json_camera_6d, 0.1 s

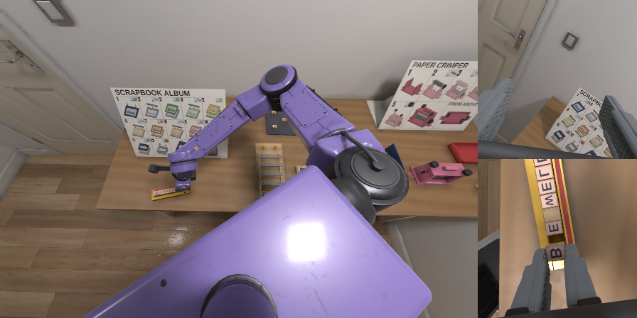R -225 103 687, -30 47 83, -20 -88 42, 19. L -518 173 213, -30 -83 48, 90 -41 -15, 94. Base. Head -33 64. Camera 1527, 0 -43 -90
{"right": {"position": [-0.225, 0.103, 0.687], "rotation": [-0.932, 0.044, -0.360, -0.205, -0.883, 0.422], "gripper": 0.019}, "left": {"position": [-0.518, 0.173, 0.213], "rotation": [-0.323, -0.382, -0.866, 0.898, -0.412, -0.153], "gripper": 0.094}, "base": [0.000, 0.000, 0.000], "head": [-0.576, 1.122]}

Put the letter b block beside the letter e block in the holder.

{"right": {"position": [-0.231, 0.106, 0.692], "rotation": [-0.932, 0.045, -0.360, -0.205, -0.884, 0.420], "gripper": 0.016}, "left": {"position": [-0.518, 0.173, 0.213], "rotation": [-0.323, -0.382, -0.866, 0.898, -0.412, -0.154], "gripper": 0.094}, "base": [0.000, 0.000, 0.000], "head": [-0.573, 1.121]}
